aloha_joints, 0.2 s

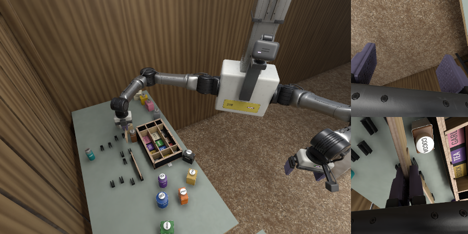R joints 108 98 -104 95 88 -92 -29, 349 -655 154, 2 -1 -100, -44 90 -1, 5. L joints 114 36 -97 89 110 -98 53, 552 191 334, 0 0 -100, 0 -100 0, 94. Torso joints 245. Camera 1001 -194 961, -70 -16 -70, -23 97 0
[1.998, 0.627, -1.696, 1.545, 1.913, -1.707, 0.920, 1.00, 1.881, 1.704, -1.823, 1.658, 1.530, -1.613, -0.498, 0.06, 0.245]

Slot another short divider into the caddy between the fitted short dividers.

[1.998, 0.627, -1.696, 1.546, 1.913, -1.707, 0.920, 1.00, 1.877, 1.730, -1.797, 1.758, 1.534, -1.642, -0.257, 0.00, 0.245]
